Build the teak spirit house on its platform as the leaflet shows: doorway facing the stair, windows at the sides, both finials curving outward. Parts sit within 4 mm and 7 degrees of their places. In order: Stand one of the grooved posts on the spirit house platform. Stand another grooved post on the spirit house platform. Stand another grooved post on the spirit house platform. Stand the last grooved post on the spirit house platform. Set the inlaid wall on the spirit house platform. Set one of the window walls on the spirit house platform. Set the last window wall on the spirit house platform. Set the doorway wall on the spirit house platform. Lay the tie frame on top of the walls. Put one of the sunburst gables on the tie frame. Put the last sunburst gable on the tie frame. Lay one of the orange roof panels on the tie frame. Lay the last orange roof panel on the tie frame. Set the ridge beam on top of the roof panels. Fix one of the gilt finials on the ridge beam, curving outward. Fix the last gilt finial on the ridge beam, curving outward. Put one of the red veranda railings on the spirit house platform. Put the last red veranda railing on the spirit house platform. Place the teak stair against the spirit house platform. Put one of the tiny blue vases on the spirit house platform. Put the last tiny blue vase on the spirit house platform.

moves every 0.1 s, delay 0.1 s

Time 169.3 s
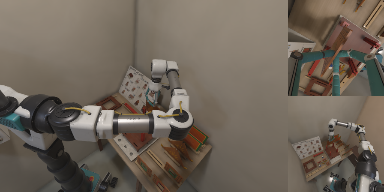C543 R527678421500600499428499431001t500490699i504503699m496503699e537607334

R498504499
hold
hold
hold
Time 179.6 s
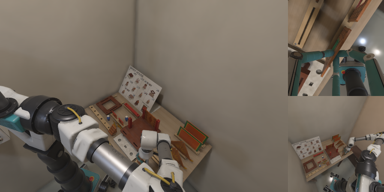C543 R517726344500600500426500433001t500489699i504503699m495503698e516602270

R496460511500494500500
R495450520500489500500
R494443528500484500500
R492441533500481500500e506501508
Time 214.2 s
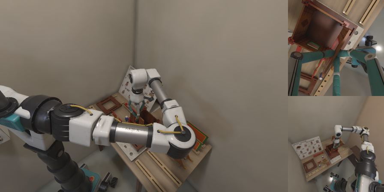C543 R501679398501600499425500434001t500490699i505504698m496504699e536610318

hold
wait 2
R498508499
R498518499
R498529499
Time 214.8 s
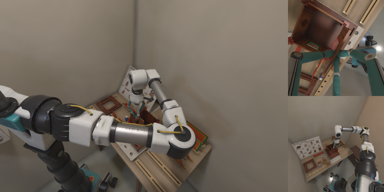C543 R501682397501600499425500434001t500490699i505504698m496504699e536610318

R499536500
R499541500
R498543499
R498540499
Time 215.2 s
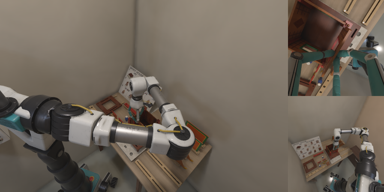C543 R501695398501600498425500434001t500490699i505504698m496504699e536613319

R498535499
R499526499
R499517499
R499509499
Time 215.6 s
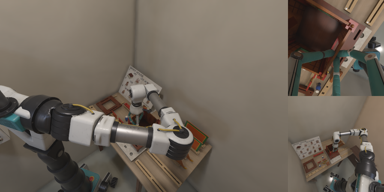C543 R501705398501600498425500434001t500490699i505504698m496504699e536615320

R498503499
hold
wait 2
Rt500505499i494496498m506496498
Rt500501500i500500501m500500501
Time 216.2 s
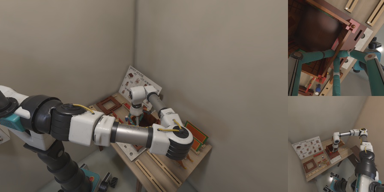C543 R501707398501600499425500434004t500489699i506504699m496504700e536615320

Rt500499500i501500500m499500500
Rt500499499i501501499m499501499
Rt500498499i502501499m498501499
Rt500498500i502501500m497501500
Rt500494501i506503501m491504501
Ri506503501
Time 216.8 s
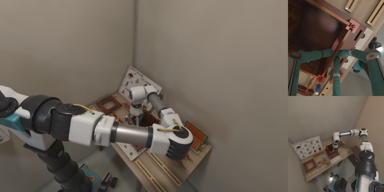C543 R501707398501600499425500434009t500487699i508505699m493505699e536615320

Rt500497500i506503500
Ri503501500
R498495500m499500500
R498488500t500500501
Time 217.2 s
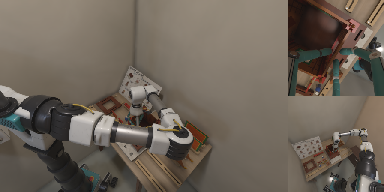C543 R501706398501600499425500434021t500483699i514508699m486509700e536615320

R499483499
R499481499
R499484499
hold
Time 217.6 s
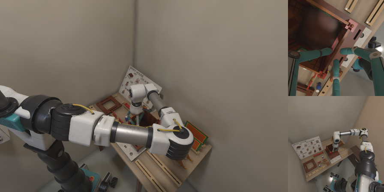C543 R501702398501600499425500434022t500483700i515508699m485509700e536614319

hold
hold
hold
R495488505500495500500t500498500i502501501m498501500
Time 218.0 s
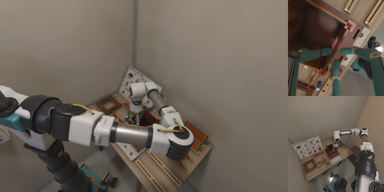C543 R501700398501600499425500434022t500483700i515508699m485509700e536614319

R490478514501488499500t500492500i507504501m493504500
R482474530501475499500t500487499i512507500m488506499e501507530
R474479544502463498500t500484500i515509500m485508500e499513547
R468488555501454497500t500487500i513507500m488507500e496517562
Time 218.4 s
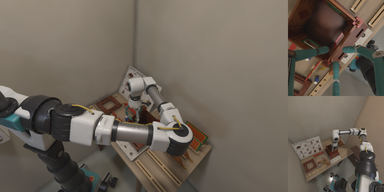C543 R497693406502600500443501418047t500470699i526515700m474515699e536616328

R465496559501451496500t500492500
R464503559501450496500i503502500m497502500
R465509559502450496500
R466516557501451496500
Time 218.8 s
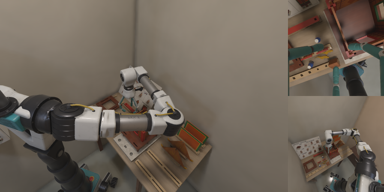C543 R487694426505600503497503400064t500462699i533519700m467519700e533623352

R467522556501452495500
R468528554501453495500
R468532552501455495500
R470536550501457495500
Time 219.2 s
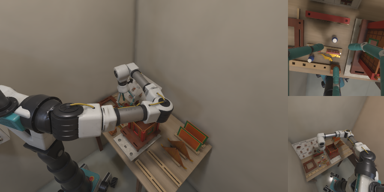C543 R477703446507600506549501413064t500462699i533519700m467519700e525629371

R471539548500459495500
R473543546500460495500
R473545545500461495500
R474546544500462495500
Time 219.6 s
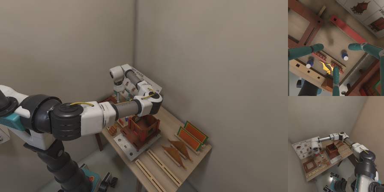C543 R468719465510599509586496449064t500462699i533519700m467519700e514634386

R474547543500463494500
R475547543500464494500
R476547540500466494500
R481541531500473496500
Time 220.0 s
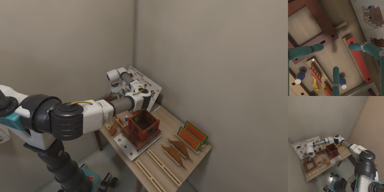C543 R461733478512599511598490483064t500462699i533519700m467519700e501640398

R487533520500481497500
R493520510
hold
R499502501
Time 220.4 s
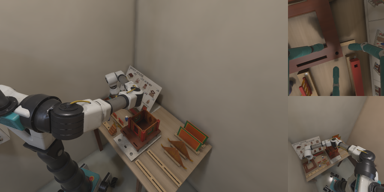C543 R459742483512599512599488500064t500462699i533519700m467519700e494643402

hold
hold
hold
R499507499
R499516499
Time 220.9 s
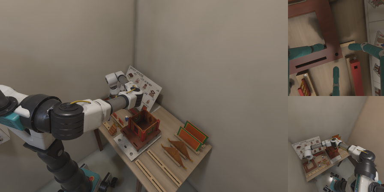C543 R459743483512598512599488500064t500462699i533519700m467519700e494644402

R499523498
R499522499
R499515499
R499507499
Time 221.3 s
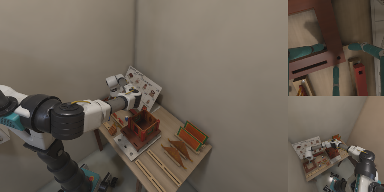C543 R459750483512599512599488500064t500462699i533519700m467519700e491647402

hold
hold
hold
Rt500503500i497498500m502498500
Rt500505500i495497500m504497500
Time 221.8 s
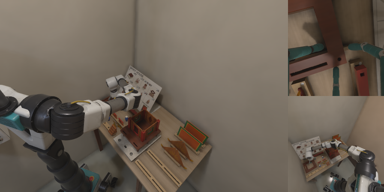C543 R459751483512598512599488500063t500462699i533519700m467519700e491648402

Rt500505500m504497500
Rt500505500i495497500m505498500
Rt500505500i495497500m505498500
Rt500505500i495497500m505498500
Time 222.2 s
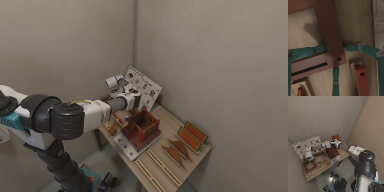C543 R459751483512598512599488500049t500469700i526515700m473516700e491648402

Rt500505500i495497500m505497500
Rt500499500i495497500m500499500
Rt500499500i495497500
Rt500507498i492495497m508494497
Rt500515496i486492495m517490495
Rt500520494i480488492m524487492
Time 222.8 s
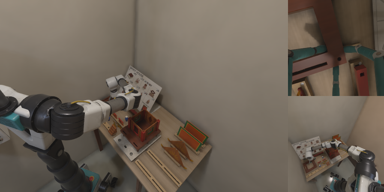C543 R459751483512598512599488500043t500470699i521513700m474515699e491647402

R499497499t500518495
R499491499m522486493
R499482499i481487493
R500472498500501500500
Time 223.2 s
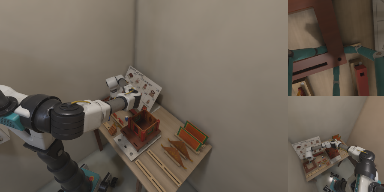C543 R459750483512598512599488500041t500472699i521513699m476515699e492647401

R502464495500504501500
R507455487500508502500
R513449477500513502500
R520446468499516502500
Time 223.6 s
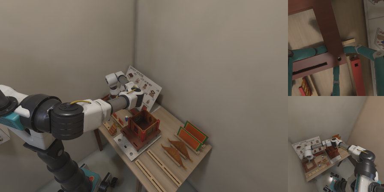C543 R460738481512598512599488494041t500472699i521512699m476515699e499641399

R523447462499519502500
R524449460498520502500
R525450458498520502500t500517496i481489493m520485493
R525451458498520502500
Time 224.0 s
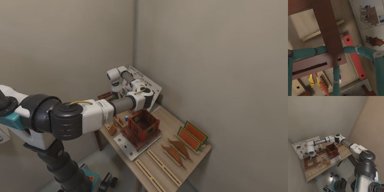C543 R468721469513599509596490473041t500472699i521512699m476515699e512633390

R525452457499521502500
R526453456499522502500
R527456455498522501500
R528459453498523501500
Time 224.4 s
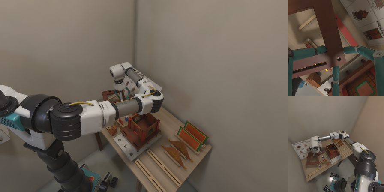C543 R476705454512599506587492451041t500471699i520512699m475514699e522627378

R529463451498524501500
R530467449499525501500
R532472446498526500500
R533478445498527500500i483489494m521487493
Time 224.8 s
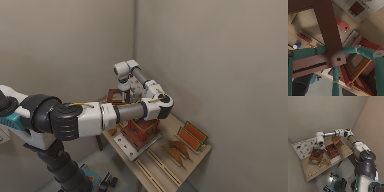C543 R486694437512599501570492429041t500471699i520512699m475514699e530621362

R534484444498528499500
R534491443499528499500
R534497443499528499500
R534502443499528499500
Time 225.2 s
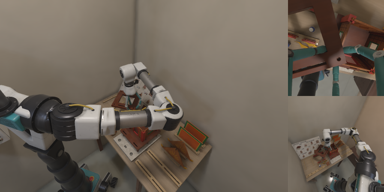C543 R497689418513599496544491411041t500471699i520512699m475514699e535617343

R534505443499529498500
R534506444499529498500
R532508446499527497500
R526510457499522498500
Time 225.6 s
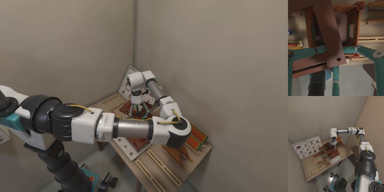C543 R508691398512599491513489401041t500471699i520512699m475514699e536613323

R517512469499515498500
R509508483
R503504492500504499500
hold
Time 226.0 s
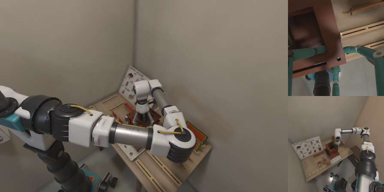C543 R514695388512598487496488401041t500471699i520512699m475514699e536610315

hold
hold
R499501499503499501500i483488494m520486493
R499504498505499502500
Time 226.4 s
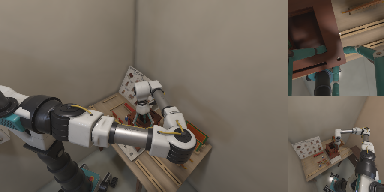C543 R515696387512598488495488401041t500471699i520511699m475514699e536610314

R499505497506500503500
R499505497506500503500
hold
R498501499503500501500
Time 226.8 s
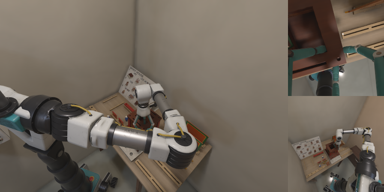C543 R515698387509599493495494400041t500471699i521511699m475513699e535608310

R498499499
hold
hold
hold
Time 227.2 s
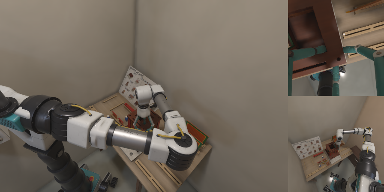C543 R515698387509599494495495400041t500471699i521511699m475513699e535608309

R498499499
R498501499
R499503499t499519495i484489495m520485494
R499505499
R499505499
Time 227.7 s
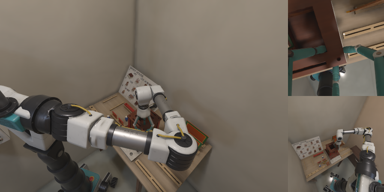C543 R515699387509599494495495400041t500471699i521511699m475513699e535608309

R498505499
R498505499
R498505499
R498504500
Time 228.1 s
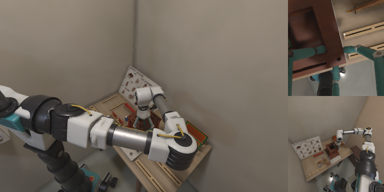C543 R515702387509599494495495400041t500471699i521511699m475513699e535608309

hold
R498498499
R499498499
hold
hold
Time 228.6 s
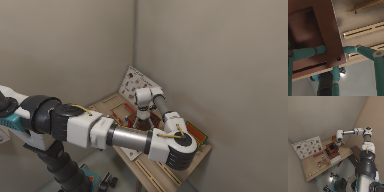C543 R515702387509599494495495400041t500471699i521511699m475513699e535608309

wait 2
R498499500500500500500t499517496i486490496m518486494
Rt500508498i494496498m508494497
Rt500499500i500500501m500500501
Rt500499500i501500500m499500500
Rt500498500i501501500m499501500
Rt500498500i502501500m498501500
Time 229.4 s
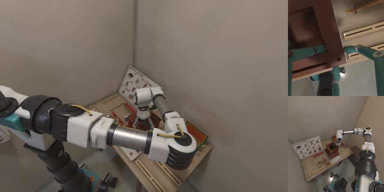C543 R514702387509599494495495400046t500468699i523513699m474515699e535609310

Rt500496500i503502500m497502500
Rt500494500i509505500m495503500
hold
Rt500499500
R499498499
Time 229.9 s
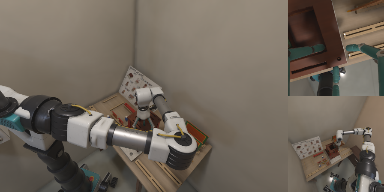C543 R514702387509599494495495400060t500463699i531517699m469518700e535609310

R499493499
R499486499
R498480499
R498479499
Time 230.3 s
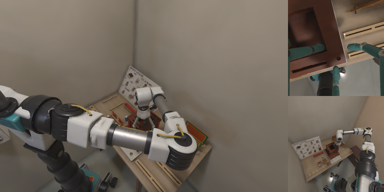C543 R515700387509599494495495400060t500464699i532518699m468518700e534608309

R498484499
hold
hold
hold
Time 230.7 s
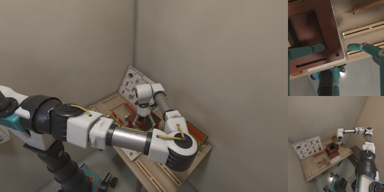C543 R515695387509599494495495400060t500464699i532518699m468518700e534607308

R509493496501504500500t500501500i499500500m501500500
R521489492501509500500t500506500i494497500m506497500
R538491485502516501500t500512500i490494500m511494500
R551498480503521501500t500512500i490494500m511494500
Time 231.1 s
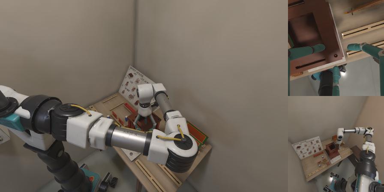C543 R519693385509599494489495401053t500467699i529516699m471517700e533605303

R560506476504525502500t500503499i496498499m504498499
R563511475504526502500t500508498i489494497m510494497
R563515475504527502500t500501500i499500500m501499500e491492477
R563517475503526502500t500507499i492496498m508495498
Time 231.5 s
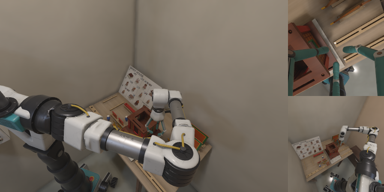C543 R538696377504600496462498407029t500478698i517510698m483510698e529600293

R562519476503526502500t500498502i503502502m497502502
R560522476502525501500
R554529478502523501500t500497501
R545536481502520501500
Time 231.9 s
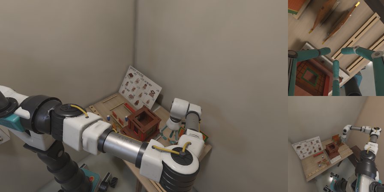C543 R558703369501600498437499423031t500478700i518511699m482511699e528599291

R529537487
R515534493
R504522498500502499500
hold
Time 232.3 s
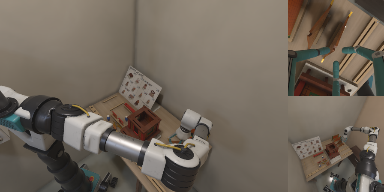C543 R568715365499600500427499432032t500478699i519511700m481511700e530602295

hold
hold
hold
R498506500
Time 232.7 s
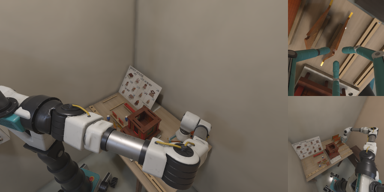C543 R568717365500600499426500433032t500478699i519511700m481511700e530602295

R497513500
R497520500
R498521500
R498521500
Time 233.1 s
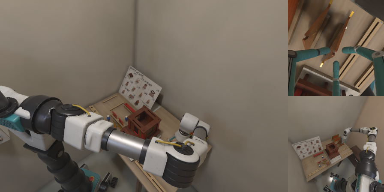C543 R568722365500600499426500433032t500478699i519511700m481511700e531603297

R498518500
R498512499
hold
hold
